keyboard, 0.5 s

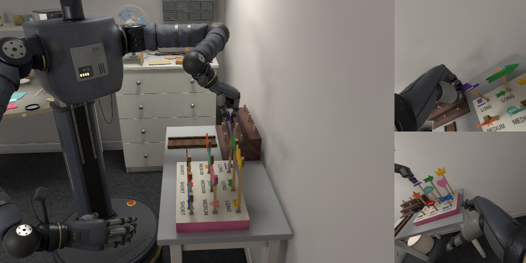R -231 593 642, 30 46 84, 95 -8 -29, 96, tips 15 -12 123, 21 106 124, 4 106 125, -13 107 122, -28 104 102. L 106 452 981, 7 100 3, -100 8 -7, 0, tips 16 -40 124, 17 -54 126, 7 -46 63, -10 -43 56, -22 -41 51. Base. Camera 719, 0 46 89, 100 1 0

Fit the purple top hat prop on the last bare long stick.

L> a1 f13 i1 j2
